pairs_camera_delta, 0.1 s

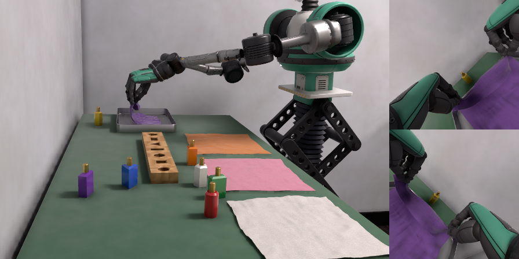R -269 -153 1641, -33 93 14, -86 -24 -45, 0, tips 16 39 125, 21 50 126, 7 52 126, -12 47 121, -27 48 109. L -237 -112 1461, -36 91 20, 93 35 5, 0, tips 14 -42 124, 21 -48 125, 4 -50 126, -13 -46 122, -28 -49 109. Base. Camera 370, 5 -97 -24

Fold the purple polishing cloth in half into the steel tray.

R: position x=-9 y=+8 z=+1 rotation rx=+0.0 ry=+0.0 rz=+0.3 thumb thumb_x=+4 thumb_y=+41 thumb_z=-23 index index_x=-2 index_y=-23 index_z=-11 middle middle_x=-2 middle_y=-13 middle_z=-7 ring ring_x=+0 ring_y=+0 ring_z=+0 little little_x=+0 little_y=+0 little_z=+0 | L: position x=-9 y=+8 z=+0 rotation rx=+0.1 ry=-0.1 rz=+0.5 thumb thumb_x=+6 thumb_y=-37 thumb_z=-22 index index_x=-3 index_y=+21 index_z=-12 middle middle_x=+1 middle_y=+14 middle_z=-7 ring ring_x=+0 ring_y=-1 ring_z=+0 little little_x=+0 little_y=-1 little_z=+0
